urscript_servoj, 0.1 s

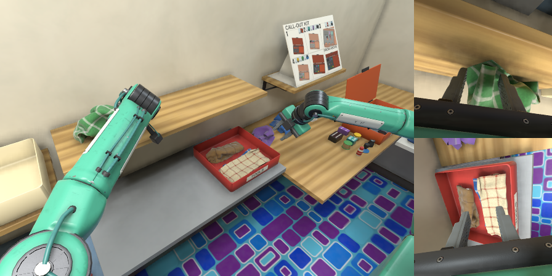R joints 123 68 -110 109 -95 73 -49, 621 -396 1049, 51 0 -86, -86 -1 -51, 40. L joints 119 22 -104 70 75 -72 -118, 824 156 1194, 72 15 -68, -20 98 0, 49. Torso joints 542. Base. Camera 183 281 1605, 64 -46 -61, -58 -81 -1
servoj([2.1388, 1.1855, -1.9162, 1.8981, -1.6621, 1.2671, -0.8618]) # right
rq_move(162) # right
servoj([2.0802, 0.3784, -1.8123, 1.2182, 1.3094, -1.2582, -2.0528]) # left
rq_move(141) # left
set_torso([0.542])
set_base([0.000, 0.000, 0.0000])

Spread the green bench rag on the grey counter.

servoj([2.0810, 0.3821, -1.8137, 1.2272, 1.3016, -1.2541, -2.0440]) # left
rq_move(234) # left
set_base([0.000, 0.000, 0.0001])
